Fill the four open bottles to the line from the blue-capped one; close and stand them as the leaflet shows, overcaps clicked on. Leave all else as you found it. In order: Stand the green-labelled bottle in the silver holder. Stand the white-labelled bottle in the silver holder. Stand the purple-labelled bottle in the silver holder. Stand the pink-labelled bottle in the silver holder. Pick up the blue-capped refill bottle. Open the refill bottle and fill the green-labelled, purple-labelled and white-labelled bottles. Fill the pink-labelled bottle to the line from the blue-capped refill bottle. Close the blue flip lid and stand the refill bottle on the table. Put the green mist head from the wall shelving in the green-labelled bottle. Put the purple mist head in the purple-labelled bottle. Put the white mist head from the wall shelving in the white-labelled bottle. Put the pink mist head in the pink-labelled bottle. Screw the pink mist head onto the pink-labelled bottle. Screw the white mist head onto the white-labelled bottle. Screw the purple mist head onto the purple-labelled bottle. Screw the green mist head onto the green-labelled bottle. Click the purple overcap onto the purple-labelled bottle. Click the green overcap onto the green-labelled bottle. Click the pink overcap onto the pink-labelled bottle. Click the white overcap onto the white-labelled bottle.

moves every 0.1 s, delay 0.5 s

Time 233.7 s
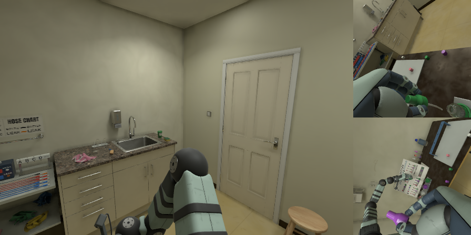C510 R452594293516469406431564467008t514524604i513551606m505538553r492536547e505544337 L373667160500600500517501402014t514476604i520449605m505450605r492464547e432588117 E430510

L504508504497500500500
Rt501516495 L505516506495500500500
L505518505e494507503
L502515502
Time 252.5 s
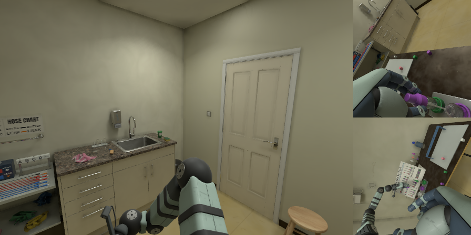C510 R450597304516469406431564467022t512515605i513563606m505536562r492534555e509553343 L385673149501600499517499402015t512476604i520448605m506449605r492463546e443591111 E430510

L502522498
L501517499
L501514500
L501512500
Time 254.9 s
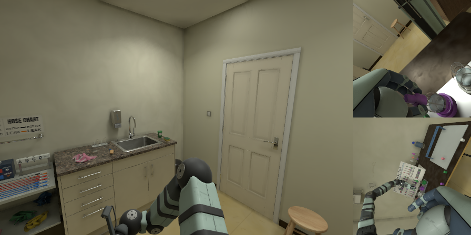C510 R451597304516469406431564467022t512515605i513563606m505536562r492534555e510553343 L386693147498600499433498426014t514475604i521448605m504450605r492463546e411588140 E430510

Lt500496499i500503499m500501499
Lt500501500i500499500m500499500
hold
Lt500501500i499499500m500499500
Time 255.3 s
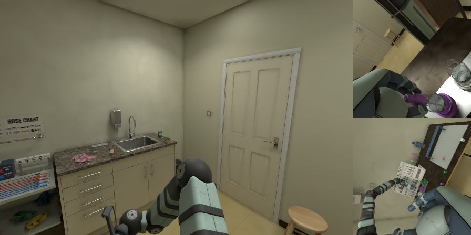C510 R451597304516469406431564467022t512515605i513563606m505536562r492534555e509553343 L386693147498600499428498431014t513475604i520448605m504450605r492463546e410588143 E430510

Lm500499500
Lt500503500i500497500m500497500
Lt500507500i500493500m500490500r500501502
Lt500510500i500489500m500486500r500502505
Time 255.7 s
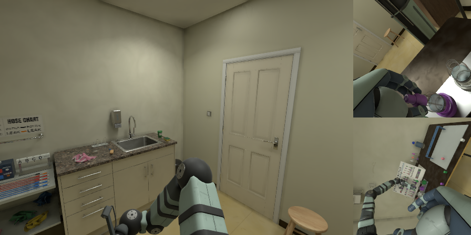C510 R451597304516469406431564467022t512515605i513563606m505536562r492534555e510553343 L386693147498600499428498431017t513477604i520446605m504449605r492463546e410589142 E430510

Lt500511500i500489500m501486500r500502506
Lt499511500i500490500m501488500r500502505
Lt499511500i500490500m501490500r500501504
Lt500512500i500489500m500490500
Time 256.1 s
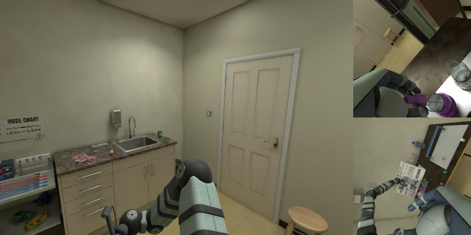C510 R451597304516469406431564467022t512515605i513563606m505536562r492534555e510553343 L386693147498600499428498431019t513478604i520445605m504448605r492463546e410589143 E430510

Lt500508500r500500502
Lt500503500
Lm500498500
hold
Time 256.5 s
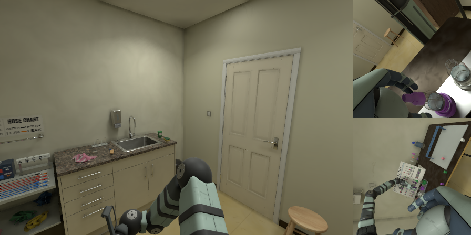C510 R451597304516469406431564467022t512515605i513563606m505536562r492534555e510553343 L386693147498600499428498431045t513490604i520432606m505432605r492466552e410589143 E430510

hold
L501498500
hold
hold
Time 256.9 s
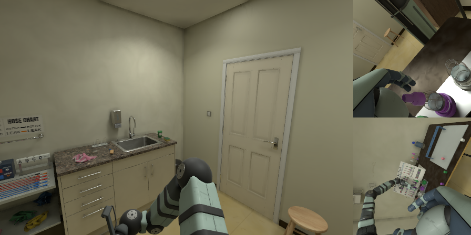C510 R451597304516469406431564467022t512515605i513563606m505536562r492534555e510553343 L386693147498600499428498431066t512500604i520422606m505422605r492466555e410589142 E430510

hold
L501495500
L502481501e499482504
L505465506e500465505
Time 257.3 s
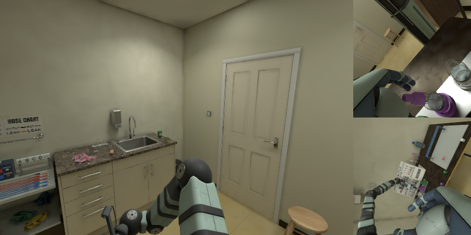C510 R451597304516469406431564467022t512515605i513563606m505536562r492534555e510553343 L386693147498600499428498431066t512500604i520421606m505421605r492466555e410588142 E430510

L513456521500497500500e504452505
L522456536500493500500
L527457546501492500500
L529460548501492499500
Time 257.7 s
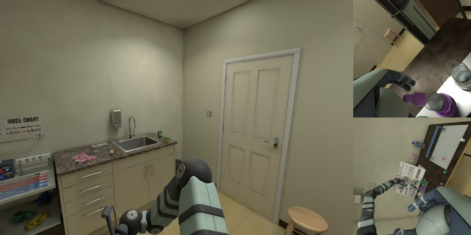C510 R451597304516469406431564467022t512515605i513563606m505536562r492534555e510553343 L386692147498600499428498431066t512500604i520421606m505421605r492466555e410588142 E430510

L530461549500492499500
L529462548500493499500e521466500
L529461549501493499500
L529461550501492499500
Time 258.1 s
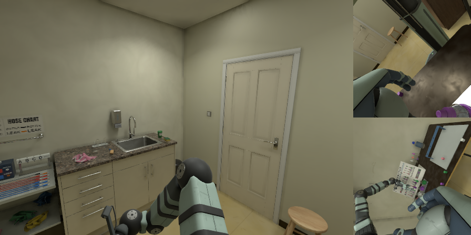C510 R451597304516469406431564467022t512515605i513563606m505536562r492534555e510553343 L391676156498600499432498427066t512500604i520421606m505421605r492466555e413568144 E430510

L529461549501492499500
L528461548501492500500
L528462549501492500500e518483501
L528462549501493499500e515486502
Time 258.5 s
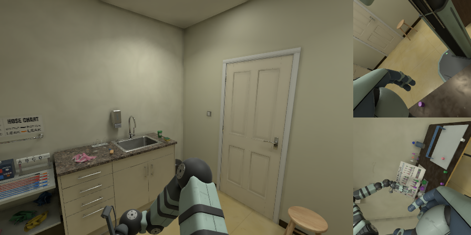C510 R451597304516469406431564467022t512515605i513563606m505536562r492534555e509553343 L403659177498600499440498420066t512500604i520421606m505421605r492466555e421550145 E430510

L528461548501493499500
L529461548501492500500
L529461549501492500500
L530461550501492499500e512484519
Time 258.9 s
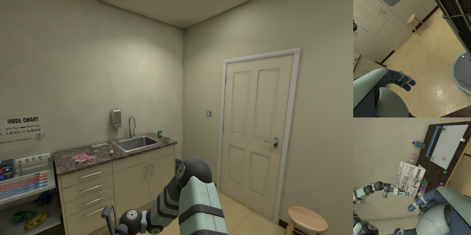C510 R451597304516469406431564467022t512515605i513563606m505536562r492534555e509553343 L416639201499600499452498413066t512500604i520421606m505421605r492466555e433536145 E430510

L529462548501492499500e503493513
L527463545502492499500e495498510
L521470535502494499500e492501510
L516478525501496499500e492502510
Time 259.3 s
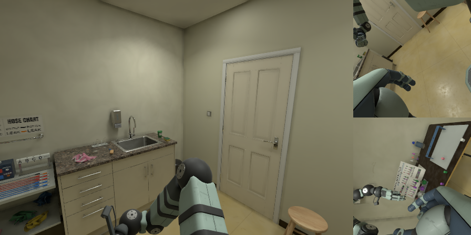C510 R451597304516469406431564467022t512515605i513563606m505536562r492534555e509553343 L429623222499600499461498408066t512500604i520421606m505421605r492466555e440528152 E430510

L509488513e494502507
L504496503501499500500
hold
hold
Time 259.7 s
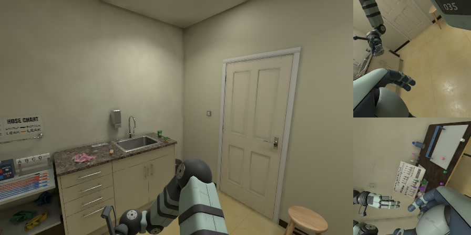C510 R450597304516469406431564467022t512515605i513563606m505536562r492534555e509553343 L439609240499600499471499404066t512500604i520421606m505421605r492466555e441526156 E430510

hold
hold
L500500498
L500500497
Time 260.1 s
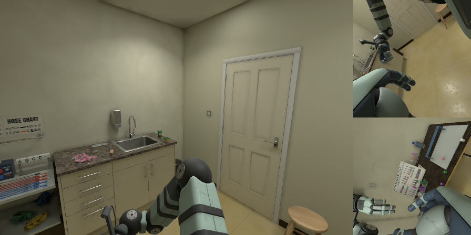C510 R450597304516469406431564467022t512515605i513563606m505536562r492534555e509553343 L443603248500600499475499403066t512500604i520421606m505421605r492466555e439526159 E430510

hold
hold
hold
hold
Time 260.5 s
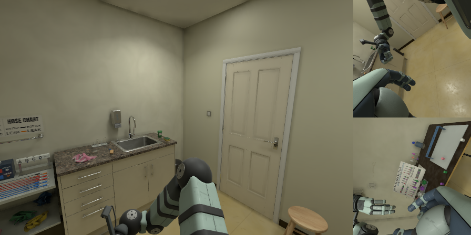C510 R450597304516469406431564467022t512515605i513563606m505536562r492534555e509553343 L443603248500600500475500403066t512500604i520421606m505421605r492466555e439526159 E430510

B500499499
B499495497
B499490494
B498486491
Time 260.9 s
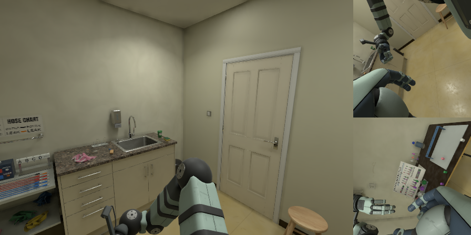C510 R450597304516469406431564467022t512515605i513563606m505536562r492534555e509553343 L443603247500600500475500403066t512500604i520421606m505421605r492466555e439526158 E430510

B498481487
B497475483
B497471481
B496467478
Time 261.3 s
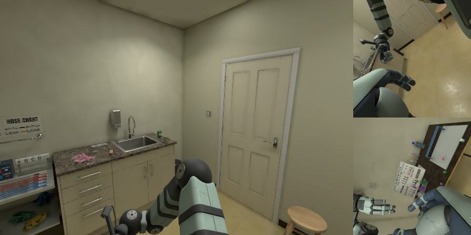C510 R451597304516469406431564467022t512515605i513563606m505536562r492534555e510553343 L443603247500600500475500403066t512500604i520421606m505421605r492466555e439526159 E430510

B495462475
B494458472
B494455470
B493451467
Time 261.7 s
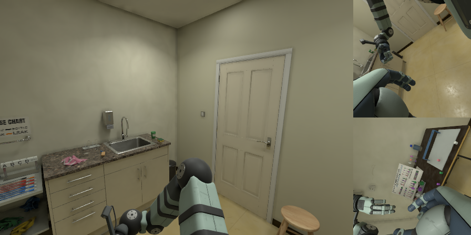C510 R451597304516469406431564467022t512515605i513563606m505536562r492534555e510553344 L443603247500600500475500403066t512500604i520421606m505421605r492466555e439526159 E430510

B492447465
B492445463
B492444462
B491440460
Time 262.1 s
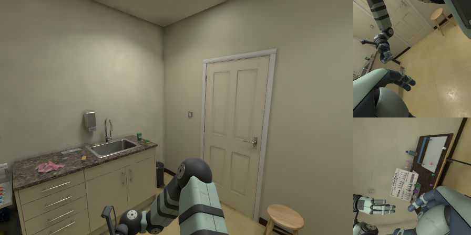C510 R451597304516469406431564467022t512515605i513563606m505536562r492534555e510553343 L443603247500600500475500403066t512500604i520421606m505421605r492466555e440526159 E430510

B491439459
B491438458
B491437458
B491435457
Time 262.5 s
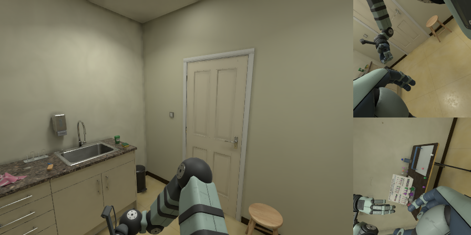C510 R451597304516469406431564467022t512515605i513563606m505536562r492534555e510553343 L443603247500600500475500403066t512500604i520421606m505421605r492466555e439526158 E430510

B491435457
B490436457
B490437457
L501499497 B491438458
